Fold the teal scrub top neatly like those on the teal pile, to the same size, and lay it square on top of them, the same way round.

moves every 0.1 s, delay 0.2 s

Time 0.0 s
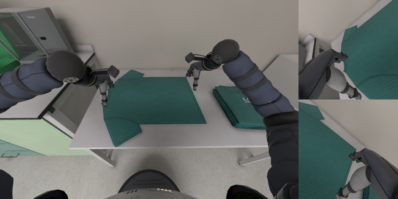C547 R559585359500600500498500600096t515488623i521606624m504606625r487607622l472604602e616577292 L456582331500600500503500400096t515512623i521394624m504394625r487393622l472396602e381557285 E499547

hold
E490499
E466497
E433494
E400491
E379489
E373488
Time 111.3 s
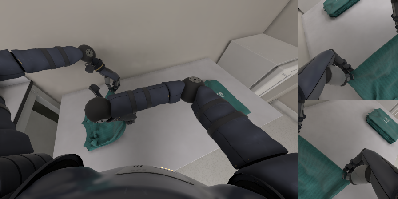C554 R471616303470595501577524559000t515537626i521552626m502551626r487547622l472549609e541571309 L448616349482596476406477475002t515464625i521447626m503447626r487452622l472451609e387544297 E506554

R500478499e500478500 L500478500e500477500
R500478500e500478500 L500478500e500478500
R500479500e501478500 L500479500e500478500
R501479500e501478500 L500479500e500478500
R500478499e501478500 L501478500e500478500
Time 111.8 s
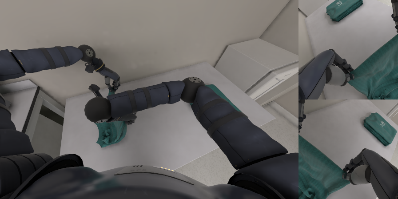C554 R471616303470595501577524559000t515537626i521552626m502551626r487547622l472549609e541572309 L448616349483596476406477475002t515464625i521447626m503447626r487452622l472451609e387544297 E506554

R500477499e500478500 L501477500e500477500
R500477500e500478500 L500477500e500477500
R500478500e501478500 L500477500e500478500
R501477500e501477500 L500477500e500477500
R501476499e501477501 L500476500e500477500
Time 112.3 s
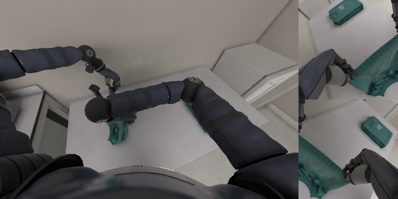C554 R471617303470595501577524559000t515537626i521552626m502551626r487547622l472549609e541572309 L448617349482596476406477475002t515464625i521447626m503447626r487452622l472451609e387544297 E506554

R500479499e500479500 L500479500e500479500
R500480499e500480500 L500480500e500480500
R500479500e501480500 L500479500e500479500
R500478500e501478500 L500478500e500478500
R501478500e501477500 L501477500e500478500
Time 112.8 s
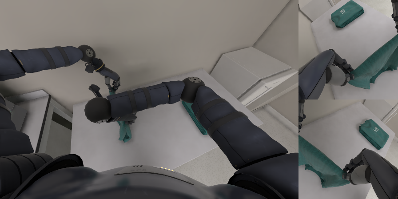C554 R471616303470595501577524560000t515537626i521552626m502551626r487547622l472549609e541572309 L448616349483596476406477475002t515464625i521447626m503447626r487452622l472451609e387544297 E506554

R501478499e501478500 L501477500e500478500
R500479499e501479500 L500480499e500478500
R500483500e501480500 L500483500e501479501
R500487500e501484500 L500487500e501484501
R500491500e501490500 L500491500e500490500
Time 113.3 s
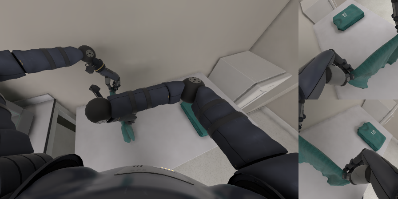C554 R471618303470595501577523560000t515537626i521552626m502551626r487547622l472549609e541572309 L448617349483596476406477475002t515464625i521447626m503447626r487452622l472451609e387544297 E506554

R500495499 L500495500
hold
hold
hold
hold
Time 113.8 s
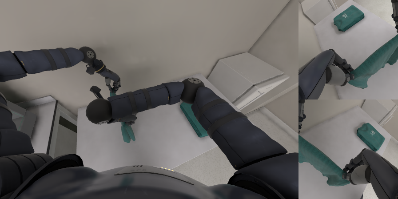C554 R471618303470596501577523559000t515537626i521552626m502551626r487547622l472549609e541572309 L448618349483596476406477475002t515464625i521447626m503447626r487452622l472451609e387544297 E506554

hold
R501499500
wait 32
R501499500500499500500e503495502 L501499500500499500500
R503498501500498500500e504490503 L501499500500498500500
R506498503500497499500e506488504 L501498501501497499500
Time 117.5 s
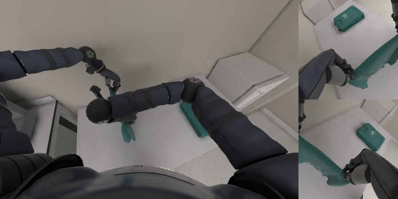C554 R471618303470595500577524560000t515537626i521552626m502551626r487547622l472549609e541571309 L448618349483596476406477474002t515464625i521447626m503447626r487452622l472451609e387544297 E506554

R508497505500497498500e507487504 L502497502501497499500
R510496506501496498500e510489504 L504496503501496498500
R513495508502495498500 L505495504501495497500
R516495509502493497500 L505495503502494497500
R518494510502492496500 L506494503503492497500
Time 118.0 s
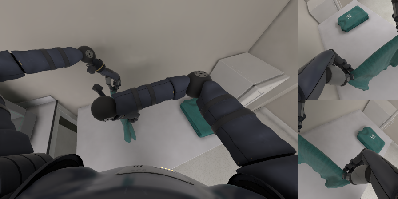C554 R476616306473596500573520565000t515537626i521552626m502551626r487547622l472549609e546565311 L450616351487596476408480468002t515464625i521446626m503447626r487452622l472451609e387544296 E506554

R519493511503492496500 L507493503503491496500
R521493512503491496500 L508493503503491496500
R524493514503490496500 L509492502503490496500
R526493515503489496500e529475502 L511492502503489496500
R527493515504489496500e529467500 L512493501504489496500e496494494
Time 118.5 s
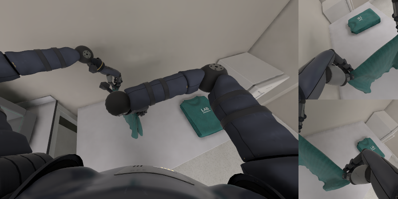C554 R487613313480598501562512578000t515537626i521552626m502551626r487547622l472549609e558559313 L454613352498598480413488452002t515464625i521446627m503446626r487452622l472451609e384543294 E506554

R528492516504489496500e532473498 L512493500505488496500
R529492516504488496500e534481495 L513492500505487496500
R529493516505487496500 L514493499504487497500
R530493517505487497500 L516493498504487497500
R530493517505487497500 L518492497505487497500e499496499
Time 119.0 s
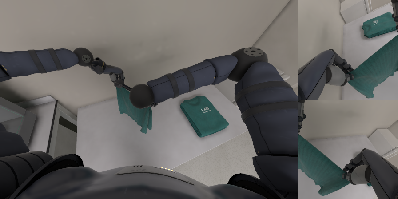C554 R503608322487599505543501590000t515537626i521552626m502551626r487547622l472549609e575546311 L461608353508599489426498432002t514463625i521446627m503446627r487451623l472451609e383539291 E506554

R531494515505487497500 L518494495505487497500
R530494513505487497500e543497483 L518494493505487497500
R529494512504488498500e543501480 L519494491505488498500
R528494512504488498500e538499479 L520494491505488498500
R527495510505489499500e537497477 L520495491504488498500
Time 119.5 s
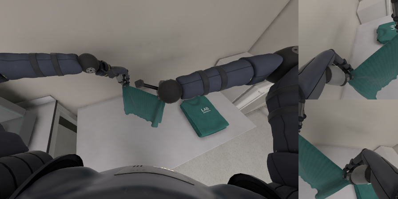C554 R519605331490599511520491598000t516537626i521552626m502551626r487547622l472549609e598543303 L471605350515599501444509418002t514463625i521446627m503445627r487451623l472451609e383539291 E506554

R525497508505490499500 L519496491504489499500
R523496508504490499500 L518497491504490499500
R521496507503491499500 L516496492503490499500
R518497506503492500500 L515497492503491499500
R516497505502493500500 L513497492503493499500
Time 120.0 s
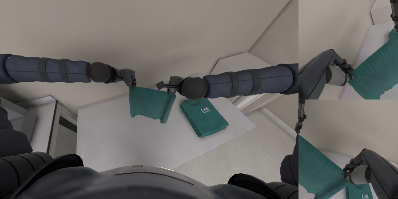C554 R532604336489598516500483599000t516537626i521552626m502551626r487547622l472549609e615543290 L482604346516598511462516409002t513463625i521446627m503445627r487451623l472451609e388541298 E506554

R513498504502495500500 L511498494502495500500
R510498503502496500500 L508498495501496500500
R507499502501497499500 L505499497501497500500
R504499502 L503500498501498500500e505497504
R501500501500499500500
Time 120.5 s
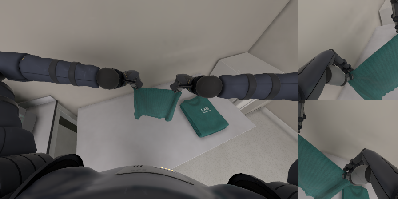C554 R538603338488597519490480598000t516537626i521553626m502551626r487547622l472549609e623544282 L487603343515597516471520406002t513463625i521446627m503445627r487451623l472451609e394542303 E506554

Re500497499
hold
R500499499
hold
hold
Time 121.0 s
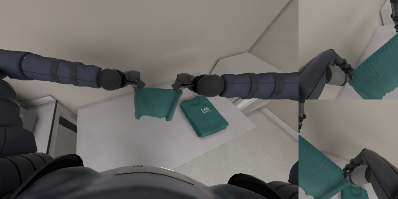C554 R539603338488597519489480597000t516537626i521553626m502551626r487547622l472549609e623543282 L488603343515597517472520406002t513463625i521446627m503445627r487451623l472451609e395541304 E506554

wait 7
B498500498
B491500491
B480500479
R502498496 L501498496 B469501466
B458502455
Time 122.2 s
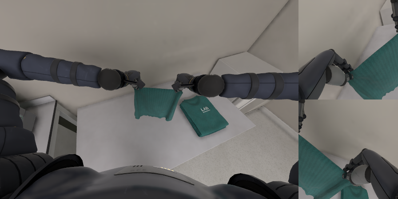C555 R539603338488598518490481598000t516537626i521553626m502551626r487547622l472549609e624543277 L488603343515598516472520406002t513463625i521446627m503445627r487451623l472451609e396540302 E506554

B449502447
R501498495 L501497496 B443503442
R499498497 B438504436
R499499499500501500500 B435504433
L499500499 B435504434
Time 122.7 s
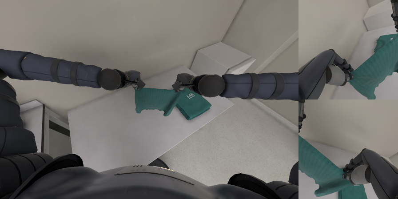C554 R539603338488597519490480597000t516537626i521552626m502551626r487547622l472549609e624543274 L488602343515597517472520406002t513463625i521446627m503445627r487451623l472451609e396540303 E506554

B438504436
B442504440
B448503447
B455502456
L497501502 B465502466
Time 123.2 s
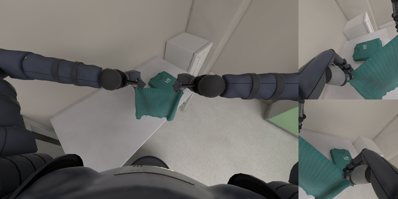C554 R539602338488597519490480597000t516537626i521552626m502551626r487547622l472549609e624543277 L488602343515597517472521406002t514462625i521446627m503445627r487451623l472451609e396541305 E506554

R498501503 B476501476
R498501504 B488501489
L498501505 B498501494
B505501485
B508500470
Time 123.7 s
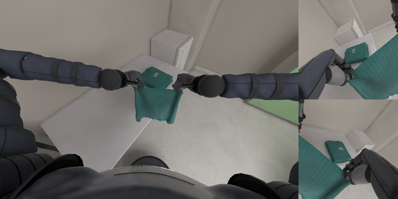C554 R539602339488597519490480597000t516537626i521552626m502551626r487547622l472549609e623543283 L488602343515597517472521406002t514462625i521446627m503445627r487451623l472451609e395541306 E506554

R502500500 L502500500 B510500454
L505499498 B513500443
R505499498 B515500435
B517499429
Li498524489 B518499425
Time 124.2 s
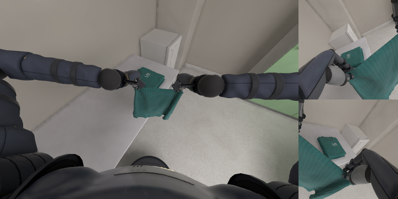C554 R539602338488597519490480598000t515537626i521552626m502551626r487547622l472549609e625543280 L488602343515597517472521406002t515462625i521446627m503445627r487451623l472451609e397541308 E506554

B519499424
B518499425
B516499429
B515499437
B513500448
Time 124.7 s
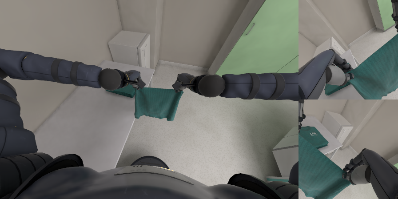C554 R539603338488598518490480598000t515537626i521552626m502551626r487547622l472549609e625543279 L488603343515597517472520406002t515462625i521446627m503445627r487452622l472451609e398541307 E506554

B510500460
R497499499 B506500474
B503500489
R498499498 L497499498 B503500499
B508500502
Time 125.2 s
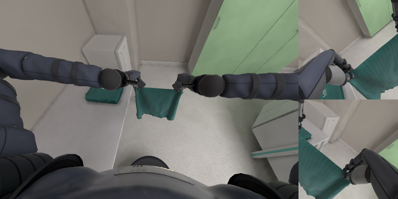C554 R539603338488597519490480598000t515537626i521552626m502551626r487547622l472549609e623543281 L488603343515598517472520406002t516462625i521446627m503445627r487452622l472451609e395541304 E506554

B514500502
B520500500
B526500498
R501501503 B532500497
B537500497
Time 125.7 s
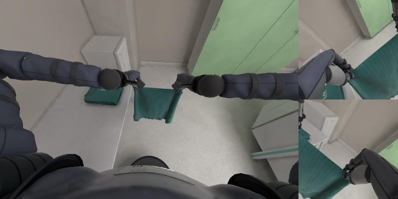C554 R539602338488597519490480597000t515537626i521552626m502551626r487547622l472549609e624543284 L488602343515597517472521406002t516462625i521446627m503445627r487452622l472451609e395541306 E506554

B542500497
B547500498
B552500498
B556500498
B559500498
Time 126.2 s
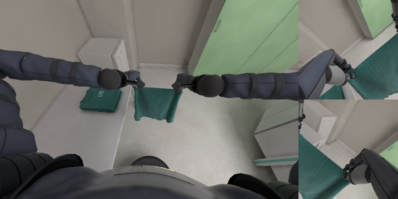C554 R539602338488597519490480597000t515537626i521552626m502551626r487547622l472549609e624543286 L488602343515597517472521406002t516462625i521446627m503445627r487452622l472451609e395541308 E506554

B562500498
B565500499
B568499499
B570499498
B571500500
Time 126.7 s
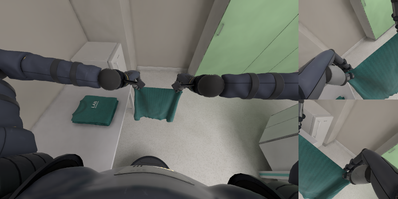C554 R539602338488597519490480598000t515537626i521552626m502551626r487547622l472549609e624543286 L488602343515597517472521406002t516462625i521446627m503445627r487452622l472451609e395541308 E506554

B571500501
B571500499
B571499498
B570500499
B569500501
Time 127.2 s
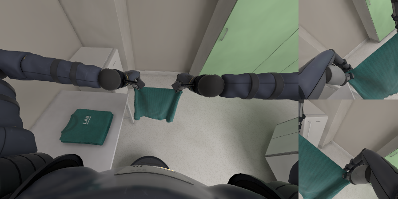C554 R539603338488598519490480598000t515537626i521552626m502551626r487547622l472549609e624543285 L488603343515597517472520406002t516462625i521446627m503445627r487452622l472451609e395541308 E506554

B567500500
B565500499
B562500499
B558500500
B554500499
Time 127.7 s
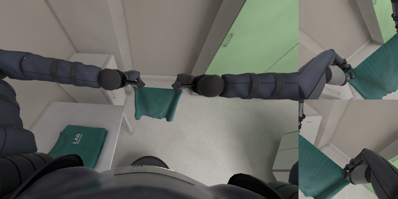C554 R539603338488598518490480598000t515537626i521552626m502551626r487547622l472549609e624543285 L488603343515597517472520406002t516462625i521446627m503445627r487452622l472451609e395541307 E506554

B550500499
B546500499
B541500500
B536500500
B531500500
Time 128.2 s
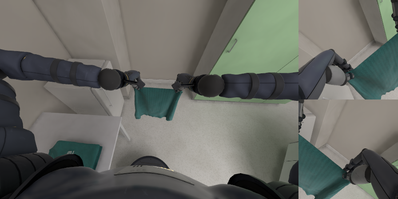C554 R539603338488598518490480598000t515537626i521552626m502551626r487547622l472549609e623543283 L488603343515597517472520406002t516462625i521446627m503445627r487452622l472451609e395541305 E506554

B525500500
B519500500
B513500500
B506500500
B501500502
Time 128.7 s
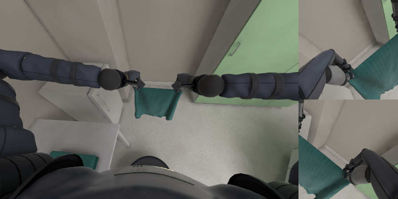C554 R539603338488598518490480598000t515537626i521552626m502551626r487547622l472549609e623543282 L488603343515597517472520406002t516462625i521446627m503445627r487452622l472451609e395541304 E506554

B500500507
B501500514
B502500521
R499501502500499500500 B502500527
B503500533
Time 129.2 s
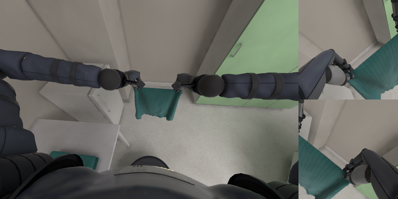C554 R539602338488597519490480597000t515537626i521552626m502551626r487547622l472549609e622543284 L487602343515597517472521406002t516462625i521446627m503445627r487452622l472451609e394541304 E506554

B503500538
B504500544
R499499499 L499499499 B504500550
B505500555
L498500500 B505500560
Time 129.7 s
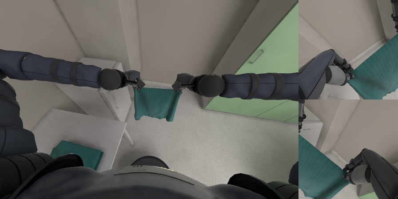C554 R539603338487597519489480597000t515537626i521552626m502551626r487547622l472549609e622543285 L487602343515597517472520406002t515462625i521446627m503445627r487452622l472451609e393541302 E506554

L498500500500499500500 B505500564
B506500569
R499499499 B506500572
B506500576
B506500578
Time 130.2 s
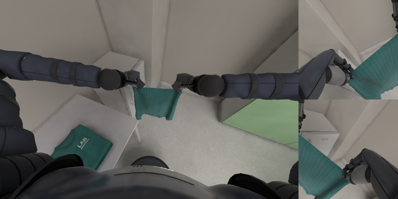C554 R538603338487597519489480597000t516537626i521552626m502551626r487547622l472549609e621543286 L487602343515597517473520406002t515462625i521446627m503445627r487451622l472451609e392541301 E506554

B507500580
B507500582
B507500584
B507500585
B508500585
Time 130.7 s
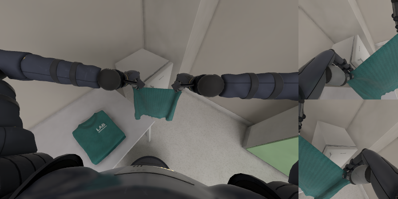C554 R538603338487597519489480597000t516537626i521552626m502551626r487547622l472549609e621543286 L487603343515597517473520406002t514462625i521446627m503445627r487451623l472451609e392541300 E506554

B508500585
B507500584
B506500582
B507500580
B507500578
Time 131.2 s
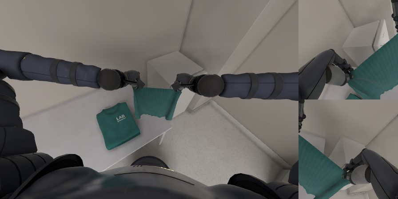C554 R538603338487597519489480597000t516537626i521552626m502551626r487547622l472549609e621543286 L487603343515597517473520406002t514462625i521446627m503445627r487451623l472451609e392541300 E506554

B507500575
B506500571
B506500567
B505500563
B505500558
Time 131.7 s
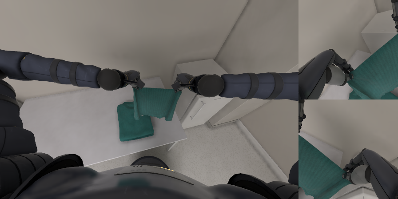C554 R538603338488597519489480597000t516537626i521552626m502551626r487547622l472549609e622543285 L487603343515597517473520406002t513462625i521446627m503445627r487451623l472451609e392541301 E506554

B505500553
R501499499 B504500547
L501500500 B504500541
B503500535
B503500529
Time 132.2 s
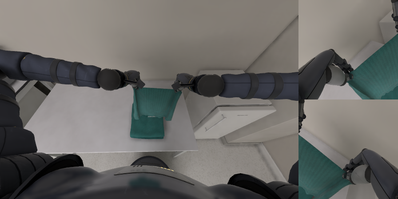C554 R538603338488597519489480597000t516537626i521552626m502551626r487547622l472549609e622543284 L487603343515597517473520406002t513462625i521446627m503445627r487451623l472451609e394541302 E506554

R501500499 B502500522
L501499499 B502500516
R502500499 B501500509
hold
hold
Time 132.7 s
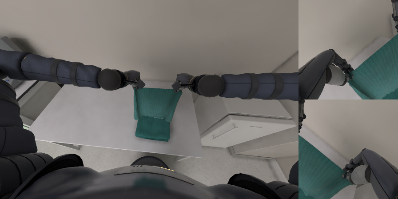C554 R539603338488597519490480597000t516537626i521553626m502551626r487547622l472549609e624543282 L488603343515597517473520406002t513462625i521446627m503445627r487451623l472451609e395541304 E506554

hold
hold
hold
hold
hold
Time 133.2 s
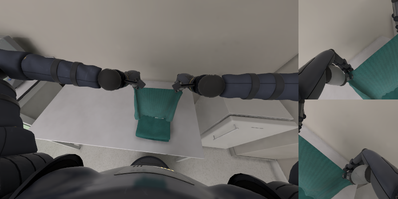C554 R539603338487597519489480597000t516537626i521553626m502551626r487547622l472549609e623543282 L488602343515597517473520406002t513462625i521446627m503445627r487451623l472451609e395541304 E506554

hold
hold
hold
hold
hold
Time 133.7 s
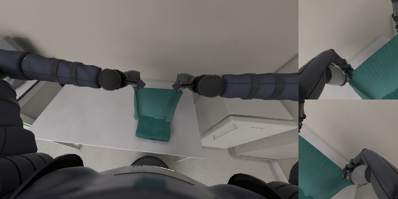C554 R539603338487597519490480597000t516537626i521553626m502551626r487547622l472549609e623543282 L488602343515597517473520406002t513462625i521446627m503445627r487451623l472451609e395541304 E506554

hold
hold
hold
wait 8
R502500514502501500500 L502500515501501500500
R504500528503501499500 L505500530503501499500
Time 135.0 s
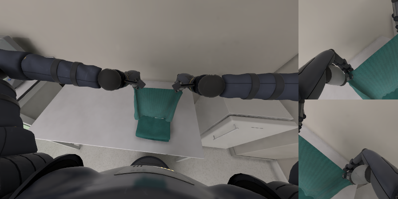C554 R539603338487597519490480597000t516537626i521553626m502551626r487547622l472549609e623543281 L488602343515597517473520406002t513462625i521446627m503445627r487451623l472451609e395541304 E506554

R505501533503501499500 L506501536503501499500
R506501533503501500500e494500507 L505502535503501500500e509500507
R506501531503501500500 L505501533503501500500e509498507
R505500529503501499500 L505500531503501499500e510500507
R504500527503501499500 L504501529503501499500
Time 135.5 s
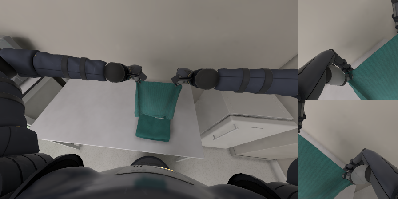C554 R541603353489597523491475597000t516537626i521553626m502551626r487547622l472549609e620544285 L490603358516597521471524407002t513462625i521446627m503445627r487451623l472451609e399541307 E506554

R504501527503501500500 L504501528503501500500
R504502526503501500500 L504501528503500500500
R504502524503500500500 L504502526503500499500
R504501523503500500500e493501507 L503502524503500499500
R503501522503500500500 L503502522503500500500
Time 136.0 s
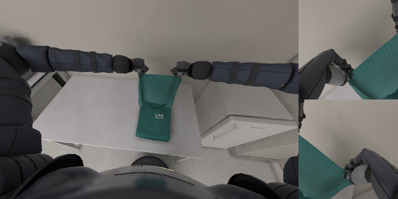C554 R543604368490595528492471595000t516537626i521553626m502551626r487547622l472549609e617546289 L492604375517595525470529409002t513462625i521446627m503444627r487451623l472451609e405543311 E506554

R503502522503500499500 L502502522503500500500
R503503523 L502503523503500500500e511502506
R503503523502500500500 L503503524
R503504522503500500500 L503504523502500499500m502515493
R503504520 L502504520503500499500
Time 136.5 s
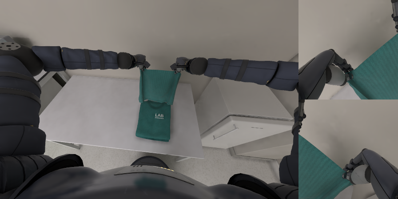C554 R545605382490594532492467594000t516537626i521553626m502551626r487547622l472549609e612548294 L494605388517594529470533411002t513462625i521446627m503444627r487451623l472451609e411545315 E506554

R503505518502500500500e491502507 L502505518
R502505515503500500500 L501505515502500500500
R502505513 L501505512502500500500
R501506509502500500500 L501505509502500500500
R501506505 L501507505502500500500e504504502
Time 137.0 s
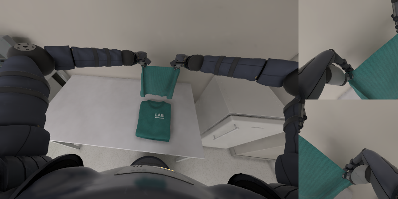C554 R546607392490593536492463593000t516537626i521553626m502551626r487547622l472549609e608549297 L495607398518593532470536412002t513462625i521446627m507444628r487452622l472451609e416548317 E506554

R501507501502501499500 L500507502502500499500
R500507499 L499508500502499499500
R500510498501500500500 L499510498
R500510499 L500510498501500500500
R501512499501500500500 L500512499
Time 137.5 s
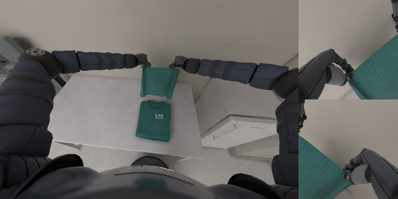C554 R546612394491592538492461592000t516537626i521553626m502551626r487547622l472549609e607554298 L495612400518592535471539413002t513462625i521446627m507444628r487452622l472451609e416553318 E506554

R501513499 L500513499502500500500
R500513498502500500500 L500513498
R499513497 L499513497
R500513496502500499500 L499512496501500500500
R500513494 L499513493502500500500
